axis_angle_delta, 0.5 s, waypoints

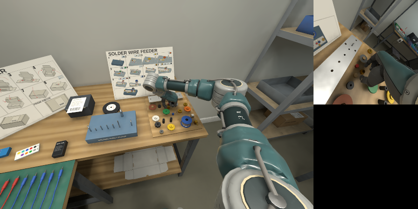R 535 -382 27, 0 0 -100, -33 -94 0, 18, tips 15 24 124, 15 70 126, 6 44 74, -10 40 66, -22 39 59. Base. Head -31 44. Camera 124 -47 550, 61 -37 -70, -52 -86 0

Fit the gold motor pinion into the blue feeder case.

position: 0.0 -0.1 -0.5; gripper: 1.8; thumb: 0.0 0.0 0.0; index: 0.0 0.0 0.0; middle: 0.0 0.0 0.0; ring: 0.0 0.0 0.0; little: 0.0 0.0 0.0
base: 0.0 0.0 0.0
head: 0.1 0.0
